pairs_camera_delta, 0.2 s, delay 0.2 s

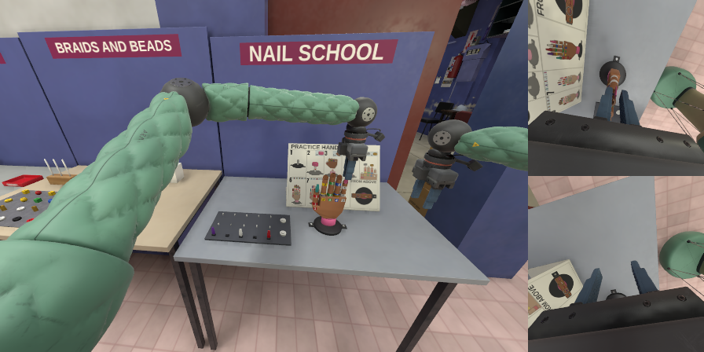R 513 77 615, 0 90 44, -11 44 -89, 53. L 292 -4 662, 0 90 43, -9 43 -90, 14. Camera 521, 0 -90 -44

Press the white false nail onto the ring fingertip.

R: position x=+0 y=+0 z=+0 rotation rx=-0.1 ry=+0.0 rz=-0.1 | L: position x=+0 y=-5 z=-2 rotation rx=+0.0 ry=+0.0 rz=+0.1
